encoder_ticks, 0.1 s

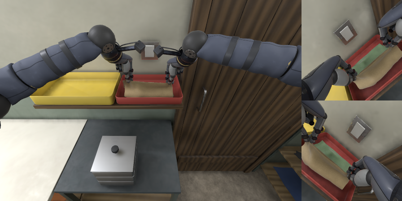R joints 108 31 -98 90 75 -65 57, 638 -87 409, 3 5 -100, 99 15 4, 0, tips 20 47 123, 26 58 127, 6 46 123, -10 43 56, -22 42 51. L joints 94 32 -76 90 65 -78 50, 637 93 424, 4 -5 -100, -99 16 -5, 0, tips 14 -40 125, 24 -49 125, 6 -52 126, -10 -43 56, -22 -42 51. Torso joints 801. Base. Head 0 40. Camera 135 0 722, 77 0 -64, 0 -100 0
3271,2404,935,3073,2898,1307,2694,0,20,47,123,26,58,127,6,46,123,-10,43,56,-22,42,51,3117,2407,1185,3074,2786,1156,2620,0,14,-40,125,24,-49,125,6,-52,126,-10,-43,56,-22,-42,51,801,0,0,2048,2048,2502

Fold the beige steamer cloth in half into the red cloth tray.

3266,2403,934,3069,2893,1311,2694,0,16,55,119,22,45,122,6,46,122,-10,44,56,-21,42,51,3111,2401,1183,3059,2782,1165,2612,0,16,-56,120,22,-42,123,6,-46,123,-10,-42,56,-21,-42,51,801,0,0,2048,2049,2502
